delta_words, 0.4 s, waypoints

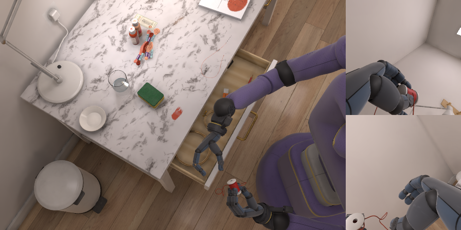R 49 1031 186, 27 18 -95, -96 9 -25, 40, tips 17 13 106, 26 68 107, 7 68 107. L 117 999 115, -46 -38 80, 71 38 59, 8, tips 20 -27 106, 26 -50 107, 7 -50 107. Camera 1976, -7 94 34, 100 7 0

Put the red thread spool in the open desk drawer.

R right 35 up 69 near 6 tipaway 13 ccw 13 tipleft 1 open 4t500498500i500502500m500502500 L right 0 tipaway 0 close 8t499486495i500510495m500506498
